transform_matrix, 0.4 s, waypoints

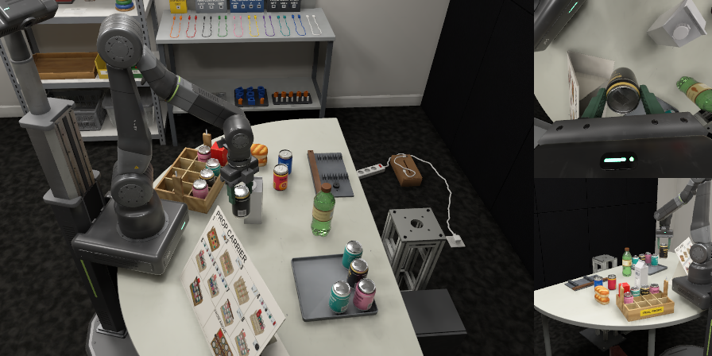R 375 63 274, 1 -1 -100, 55 83 0, 57. Base. Camera 649 -879 1184, -15 74 -65, 98 22 2
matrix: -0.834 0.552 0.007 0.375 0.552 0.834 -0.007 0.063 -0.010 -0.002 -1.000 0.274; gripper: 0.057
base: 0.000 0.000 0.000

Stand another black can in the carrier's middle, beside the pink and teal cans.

matrix: -0.775 0.632 -0.001 0.272 0.632 0.775 0.005 0.167 0.004 0.003 -1.000 0.251; gripper: 0.047
